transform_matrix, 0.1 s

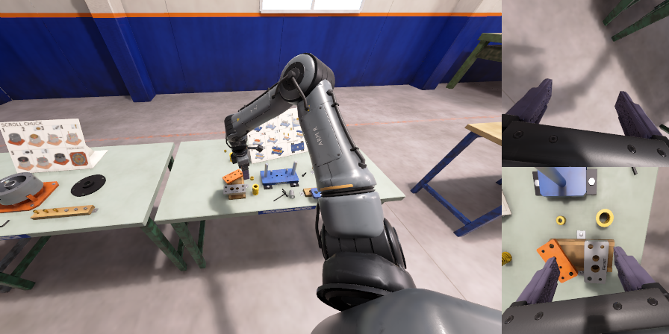R 388 -636 1029, -6 -12 -99, -55 83 -7, 80. L 503 96 844, 23 -25 -94, -36 -92 16, 94. Base. Head -73 43. Camera 184 -79 1605, 21 -70 -68, -96 -29 0
right matrix: -0.833 -0.550 -0.057 0.388 -0.542 0.832 -0.121 -0.636 0.114 -0.070 -0.991 1.029; gripper: 0.080
left matrix: 0.905 -0.358 0.228 0.503 -0.301 -0.920 -0.249 0.096 0.299 0.157 -0.941 0.844; gripper: 0.094
base: 0.000 0.000 0.000
head: -1.278 0.752

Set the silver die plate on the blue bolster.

right matrix: -0.893 -0.450 -0.023 0.418 -0.449 0.892 -0.049 -0.612 0.043 -0.034 -0.999 0.995
left matrix: 0.906 -0.358 0.227 0.503 -0.301 -0.920 -0.250 0.096 0.299 0.158 -0.941 0.843
head: -1.276 0.752
